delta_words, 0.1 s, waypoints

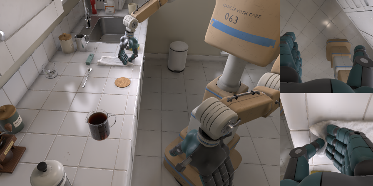R -91 786 1230, -12 99 1, -99 -12 5, 4, tips 0 -19 181, 43 11 184, 14 11 184, -14 11 184, -43 11 184. L 180 635 323, 0 100 0, -65 0 76, 156, tips 0 97 180, 43 -93 183, 14 -93 183, -14 -93 183, -43 -93 183. Camera 817, 0 67 74, 100 0 0

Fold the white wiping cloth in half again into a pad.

R left 5 up 5 tipright 1 close 4t500501499i500493499m500499499r500500499l500493499 L right 0 tipaway 0
